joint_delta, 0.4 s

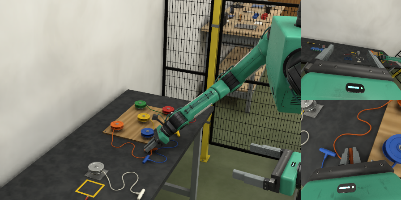R joints 30 30 -65 81 5 -38 -126, 646 -147 17, 68 19 -71, 27 -96 0, 13. L joints -39 31 80 113 -52 72 -51, 283 622 502, 91 -40 -7, -40 -91 7, 110. Torso joints 885. Base. Camera 406 1415 1020, 13 -90 -42, -99 -15 2

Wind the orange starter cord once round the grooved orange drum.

R520538513605544418481487 L500500501500500500501500 B500500500
